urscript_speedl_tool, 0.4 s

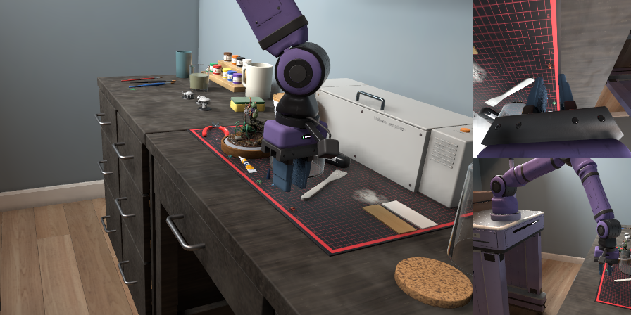R 107 305 705, -1 100 1, -86 0 -52, 23. Camera 358, 2 36 93, 100 -5 0

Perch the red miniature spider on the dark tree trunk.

speedl(in_tool([0.003, -0.006, 0.082, 0.00, 0.00, 0.00]), a=5)
rq_move(200)
